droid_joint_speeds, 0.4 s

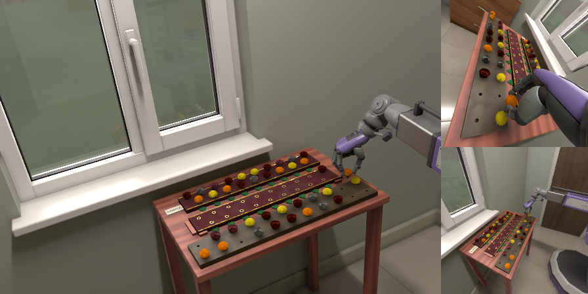R joints -6 95 116 34 -81 -69, 657 175 74, 0 0 -100, 28 96 -1, 21, tips 15 29 121, 24 64 123, 6 64 123, -8 28 68, -16 31 58. Torso joints 468. Camera -427 711 804, 88 -11 -46, -19 -98 -12

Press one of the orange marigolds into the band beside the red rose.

[-0.14, -0.04, 0.137, -0.03, 0.11, 0.10, 0.94, 0.000, 0.000, 0.000, 0.000, 0.000, 0.000, 0.000, 0.000, 0.000, -0.002, 0.001, -0.007, -0.002, -0.001, -0.004, 0.000]
